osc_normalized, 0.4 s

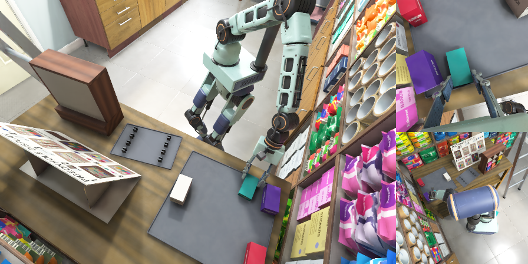R 263 553 884, 33 19 -93, 49 -87 -1, 52. Base. Camera 669 684 1656, -35 -46 -82, -85 52 7

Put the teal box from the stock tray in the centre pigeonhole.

[0.008, -0.006, 0.078, 0.000, 0.000, 0.000, 0.27, 0.000, 0.000, 0.000]
